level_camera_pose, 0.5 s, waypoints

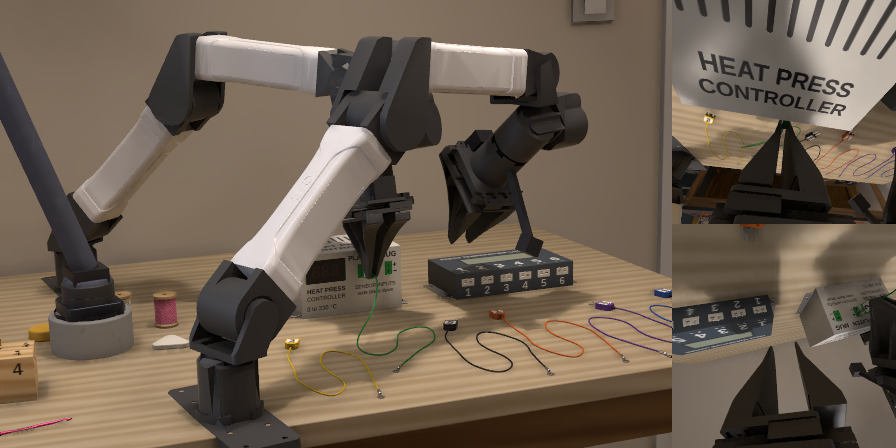R 159 320 1465, -49 65 58, -82 -12 -57, 28. L 33 347 1406, 9 97 -21, 95 -2 31, 7. Camera 413, -1 20 98, 100 4 0
R540580616451565558418488443028 L508587602509597479595498531007

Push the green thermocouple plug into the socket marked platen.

L508587602510597478595498531000
